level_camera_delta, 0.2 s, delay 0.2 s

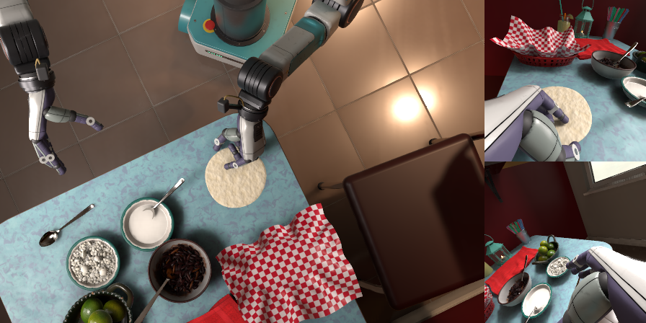R -325 1053 95, 69 52 -50, -64 13 -75, 93, tips 15 -10 122, 21 103 119, 4 105 123, -13 105 119, -28 101 98. L -44 1214 90, -64 73 -26, -50 -14 85, 15, tips 15 -23 122, 15 -71 123, 7 -36 87, -9 -31 79, -18 -32 71. Camera 1971, 0 100 6, 100 0 0

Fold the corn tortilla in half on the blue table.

R500500500 L501515500500500500501t499500500i500500500m500500500r500500500l501500500
